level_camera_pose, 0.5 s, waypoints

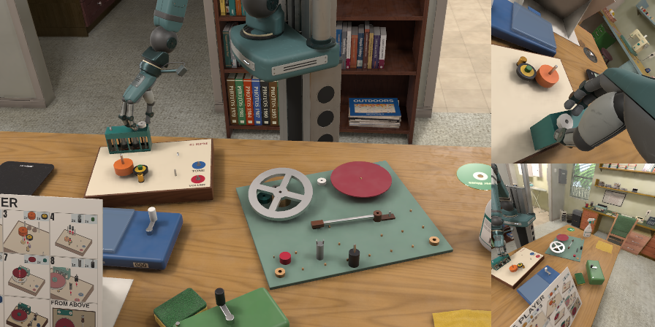R -345 790 1371, -5 100 -5, -74 -7 -67, 31, tips 15 24 124, 24 70 125, 6 70 125. Base. Camera 924, -4 57 82, 100 6 0
R414697593495600495426493433031t500500500i500500500m500500500 B500500500

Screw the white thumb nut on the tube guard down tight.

R413697588494600494428491431022t499500499
